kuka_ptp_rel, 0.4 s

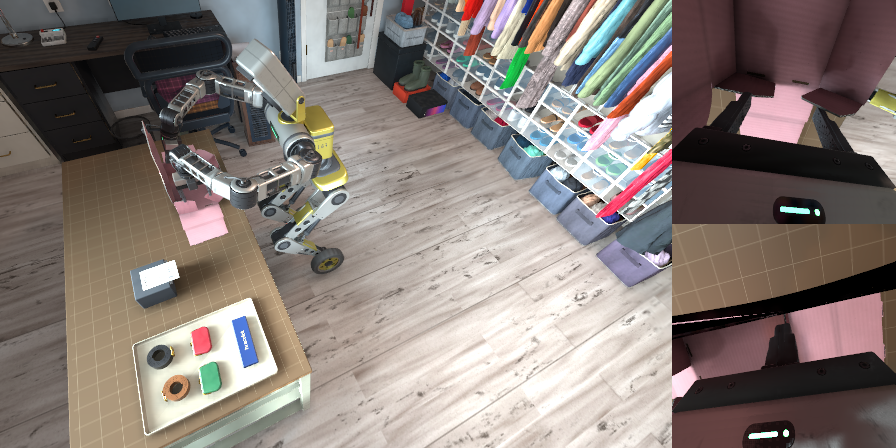R joints 99 37 -94 92 -99 79 -126, 549 -153 92, 35 2 -94, 5 -100 -1, 0. L joints 103 27 -96 89 101 -90 -27, 472 93 91, 1 0 -100, -100 -1 -1, 86. Torso joints 224. Base. Camera 389 1099 1104, -29 -53 -80, -91 41 6

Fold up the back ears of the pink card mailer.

R: PTP_REL {A1 -0.29, A2 0.03, A3 -0.16, A4 0.02, A5 -0.23, A6 -0.29, A7 0.06}
R: GRIP(0.5)
L: PTP_REL {A1 4.25, A2 2.34, A3 1.95, A4 8.57, A5 3.55, A6 -2.15, A7 8.68}
L: GRIP(86.2)
